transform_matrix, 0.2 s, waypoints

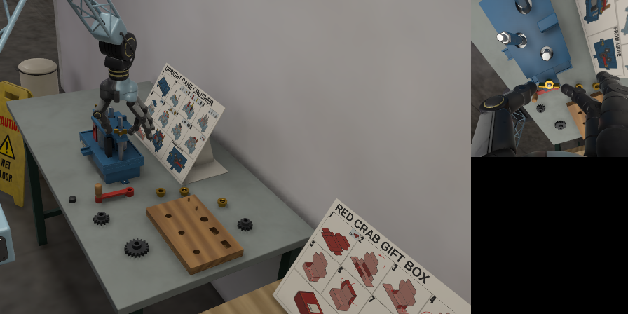R 605 454 194, 0 0 -100, 88 -48 0, 46, tips 0 -36 175, 30 96 176, 0 33 178, -30 95 176. Base. Camera 86 -879 973, 51 69 -52, 83 -54 10
matrix: 0.480 0.877 0.005 0.605 0.877 -0.480 0.001 0.454 0.003 0.004 -1.000 0.194; gripper: 0.046; thumb: 0.000 -0.036 0.175; index: 0.030 0.096 0.176; middle: 0.000 0.033 0.178; ring: -0.030 0.095 0.176
base: 0.000 0.000 0.000

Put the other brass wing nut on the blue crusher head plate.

matrix: 0.475 0.880 0.004 0.609 0.880 -0.475 0.000 0.439 0.002 0.004 -1.000 0.196; gripper: 0.047; thumb: 0.000 -0.037 0.175; index: 0.030 0.114 0.165; middle: 0.000 0.034 0.177; ring: -0.030 0.111 0.167
